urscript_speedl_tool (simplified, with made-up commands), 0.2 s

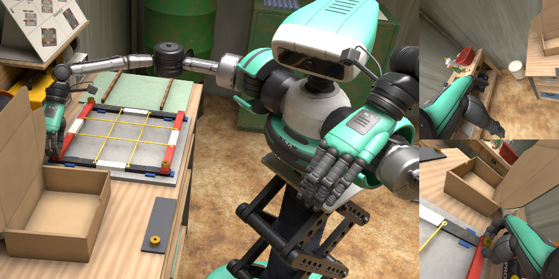R -382 781 1074, 0 100 1, -15 1 -99, 21, tips 15 29 124, 24 64 125, 7 65 125, -10 41 66, -22 39 59. L 234 433 558, 0 100 0, 80 0 59, 96, tips 15 12 123, 21 -106 124, 4 -106 125, -13 -107 122, -28 -104 102. Base. Camera 1701, 5 55 83, 100 -9 0

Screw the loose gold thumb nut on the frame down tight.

right: speedl(in_tool([0.003, -0.001, -0.002, 0.02, 0.01, 1.61]), a=5)
right: rq_move(207)
right: set_thumb([0.000, 0.005, 0.000])
right: set_index([0.000, 0.000, 0.000])
right: set_middle([-0.002, 0.008, -0.001])
right: set_ring([0.000, 0.000, 0.000])
right: set_little([0.000, 0.000, 0.000])
left: speedl(in_tool([0.000, 0.000, 0.000, 0.00, 0.00, 0.00]), a=5)
left: rq_move(0)
left: set_thumb([0.000, 0.000, 0.000])
left: set_index([0.000, 0.000, 0.000])
left: set_middle([0.000, 0.000, 0.000])
left: set_ring([0.000, 0.000, 0.000])
left: set_little([0.000, 0.000, 0.000])
set_base([0.000, 0.000, 0.00])
